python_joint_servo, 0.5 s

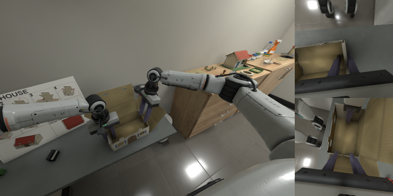R joints 81 38 -85 86 -85 79 -52, 510 -143 88, -3 26 -97, 99 15 1, 49. L joints 92 16 -112 84 -86 69 -104, 479 58 23, 0 0 -100, -15 99 0, 27. Torso joints 362. Base. Camera 149 -30 541, 72 -28 -64, -36 -93 0
right.servo_j([1.408, 0.671, -1.484, 1.506, -1.492, 1.378, -0.916])
right.gripper.move(0.049)
left.servo_j([1.608, 0.274, -1.962, 1.474, -1.495, 1.199, -1.813])
left.gripper.move(0.027)
torso.move(0.362)
base.move(0.000, 0.000, 0.000)

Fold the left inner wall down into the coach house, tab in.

right.servo_j([1.397, 0.667, -1.492, 1.501, -1.501, 1.370, -0.917])
right.gripper.move(0.050)
left.servo_j([1.613, 0.290, -1.973, 1.486, -1.495, 1.192, -1.817])
left.gripper.move(0.000)
torso.move(0.366)
